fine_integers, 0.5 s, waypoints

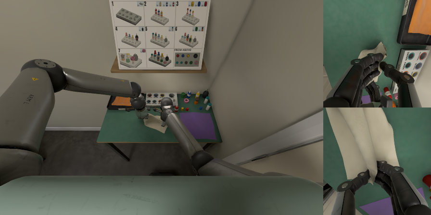R 539 -29 17, 1 -1 -100, 93 -37 1, 0, tips 0 -19 143, 23 -3 145, 0 -1 145, -23 -3 145. L 554 124 98, 25 0 -97, 97 0 25, 0, tips 0 15 144, 23 4 144, 0 -2 147, -23 2 145. Base. Head 0 54. Camera 129 1 783, 58 0 -81, 0 -100 0
53860,-2862,1713,25947,17518,74,0,0,-1884,14322,2303,-343,14495,0,-115,14540,-2303,-266,14511,55437,12441,9846,20875,20818,2680,0,0,1452,14363,2303,395,14443,0,-217,14748,-2303,165,14451,0,0,0,13,9482

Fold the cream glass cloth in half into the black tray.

53924,-3168,3782,25208,18055,492,0,0,-1576,14245,2303,-331,14510,0,-416,14457,-2303,-295,14513,55307,12045,10541,20775,20731,2825,0,0,895,14105,2303,424,14486,0,393,14471,-2303,176,14437,3,-7,-3,13,9476
